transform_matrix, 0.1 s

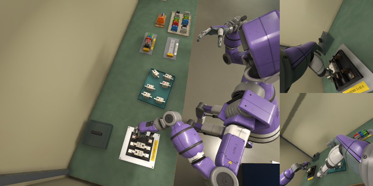R 374 -117 322, -13 97 -21, 99 14 -1, 96, tips 15 -12 123, 21 106 124, 4 106 125, -13 107 122. L 378 517 115, -16 49 -86, -93 -37 -3, 38, tips 14 -16 123, 15 -94 124, 6 -44 68, -10 -41 60. Base. Camera 335 645 941, 24 -36 -90, -80 -60 3
right matrix: -0.022 0.991 -0.134 0.374 0.214 0.136 0.967 -0.117 0.977 -0.007 -0.215 0.322; gripper: 0.096; thumb: 0.015 -0.012 0.123; index: 0.021 0.106 0.124; middle: 0.004 0.106 0.125; ring: -0.013 0.107 0.122
left matrix: 0.327 -0.931 -0.164 0.378 -0.794 -0.365 0.487 0.517 -0.513 -0.029 -0.858 0.115; gripper: 0.038; thumb: 0.014 -0.016 0.123; index: 0.015 -0.094 0.124; middle: 0.006 -0.044 0.068; ring: -0.010 -0.041 0.060
base: 0.000 0.000 0.000

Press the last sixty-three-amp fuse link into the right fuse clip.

left matrix: 0.268 -0.954 -0.135 0.415 -0.811 -0.299 0.502 0.474 -0.519 -0.025 -0.854 0.119; gripper: 0.040; thumb: 0.015 -0.011 0.124; index: 0.015 -0.088 0.126; middle: 0.006 -0.044 0.074; ring: -0.010 -0.040 0.065
